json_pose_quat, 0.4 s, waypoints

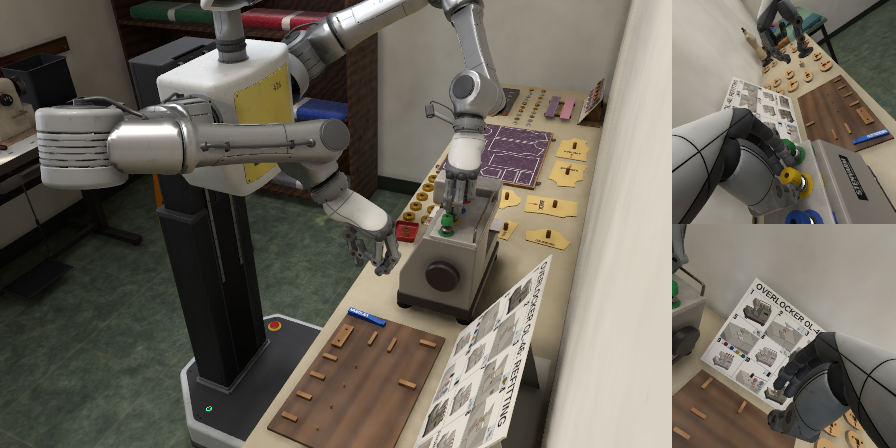R 495 -276 291, 0 0 -100, 100 1 0, 24, tips 15 31 134, 25 71 135, 7 71 135, -11 43 71. L 568 5 270, 0 0 -100, -22 98 0, 19, tips 16 -33 134, 26 -68 135, 7 -67 135, -11 -43 71. Base. Camera 804 -996 894, -38 74 -55, 90 44 -4
{"right": {"position": [0.495, -0.276, 0.291], "rotation": [0.001, -0.704, -0.710, 0.000], "gripper": 0.024, "thumb": [0.015, 0.031, 0.134], "index": [0.025, 0.071, 0.135], "middle": [0.007, 0.071, 0.135], "ring": [-0.011, 0.043, 0.071]}, "left": {"position": [0.568, 0.005, 0.270], "rotation": [0.001, -0.109, 0.994, 0.001], "gripper": 0.019, "thumb": [0.016, -0.033, 0.134], "index": [0.026, -0.068, 0.135], "middle": [0.007, -0.067, 0.135], "ring": [-0.011, -0.043, 0.071]}, "base": [0.000, 0.000, 0.000]}

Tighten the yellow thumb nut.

{"right": {"position": [0.496, -0.276, 0.291], "rotation": [0.001, -0.704, -0.710, 0.001], "ring": [-0.011, 0.044, 0.070]}, "left": {"gripper": 0.001, "thumb": [0.016, -0.043, 0.131], "index": [0.025, -0.061, 0.134], "middle": [0.007, -0.059, 0.133], "ring": [-0.011, -0.044, 0.069]}}
